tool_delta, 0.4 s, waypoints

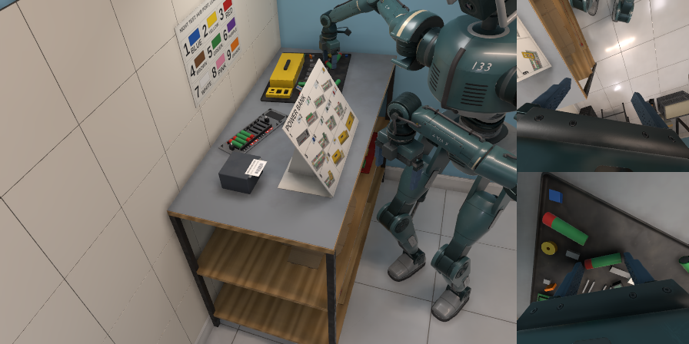R 203 1016 1793, 0 100 1, 35 1 -94, 73. L 265 821 832, 0 100 0, 55 0 -83, 110. Base. Camera 1044, -9 68 73, 99 13 0

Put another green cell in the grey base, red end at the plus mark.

R500500500500500500486 L500500500 B500500500
